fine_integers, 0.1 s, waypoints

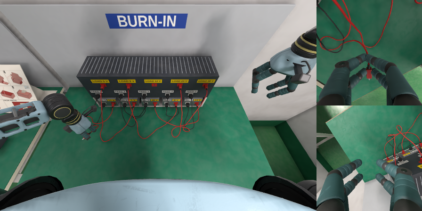R 390 -350 384, 0 0 -100, 42 91 0, 29, tips 19 -23 131, 19 23 131, -19 22 131, -19 -23 131. L 332 325 138, -1 1 -100, -64 -77 0, 0, tips 19 -3 128, 19 -10 132, -19 -11 131, -19 10 131. Base. Head 0 57. Camera 123 0 687, 55 0 -84, 0 -100 0
39039,-35041,38367,6762,30637,31,2919,1878,-2275,13094,1857,2264,13122,-1857,2228,13098,-1857,-2264,13121,33247,32537,13785,-29535,10647,216,0,1877,-341,12755,1857,-1049,13213,-1857,-1108,13065,-1857,1033,13067,0,0,0,-8,9883

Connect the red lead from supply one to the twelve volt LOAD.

39092,-35042,38345,6760,30639,37,2927,1878,-2298,13106,1857,2275,13117,-1857,2238,13093,-1857,-2271,13115,32641,27932,17648,-26583,16658,217,0,1820,-3791,9296,1857,4075,6708,-1857,3893,7011,-1857,-3992,7008,-10,38,2,-36,9833
